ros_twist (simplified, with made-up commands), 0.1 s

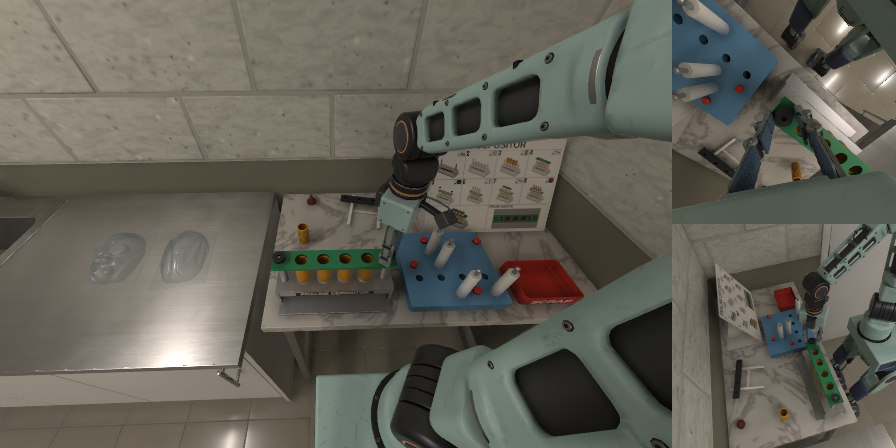R 330 -3 192, 0 0 -100, -82 57 0, 37. Base. Camera -1 132 647, 68 -2 -74, -3 -100 0

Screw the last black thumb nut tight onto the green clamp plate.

twist: {linear: {x: 0.000, y: 0.000, z: 0.000}, angular: {x: 0.00, y: 0.00, z: 2.03}}
gripper: {position: 0.037}
cmd_vel: {linear: {x: 0.000, y: 0.000}, angular: {z: 0.00}}
